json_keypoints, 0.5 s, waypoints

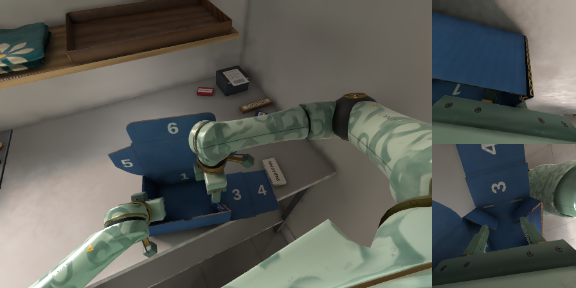R 383 -159 82, 0 -1 -100, -96 28 -1, 68. L 444 21 34, 54 -17 -82, 30 95 1, 22. Base. Camera 134 -35 622, 55 -29 -78, -47 -88 0
{"right": {"points": [382.5, -157.4, 202.2, 425.2, -170.9, 82.5, 340.8, -146.4, 81.9]}, "left": {"points": [378.4, 41.4, 133.0, 450.0, 41.5, 34.5, 437.3, 1.3, 34.2]}, "base": [0.0, 0.0, 0.000]}

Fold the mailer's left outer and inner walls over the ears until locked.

{"right": {"points": [381.8, -158.8, 191.8, 424.4, -172.7, 71.9, 339.1, -147.8, 71.7]}, "left": {"points": [381.0, 45.5, 132.7, 449.2, 35.0, 34.0, 443.1, 15.8, 33.9]}}
